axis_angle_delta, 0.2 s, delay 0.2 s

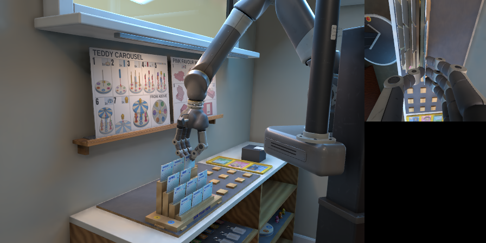R 388 326 191, 7 6 -100, 78 62 9, 0, tips 0 -12 176, 30 9 178, 0 9 178, -30 8 178. Base. Camera -671 697 478, 94 -30 -14, -30 -95 3

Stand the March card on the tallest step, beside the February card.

position: -0.1 0.0 0.1; rotation: 0.26 0.06 -0.96 0.1; gripper: 0.7; thumb: 0.0 -0.5 0.0; index: 0.0 0.5 0.0; middle: 0.0 0.5 0.0; ring: 0.0 0.5 0.0
base: 0.0 0.0 0.0
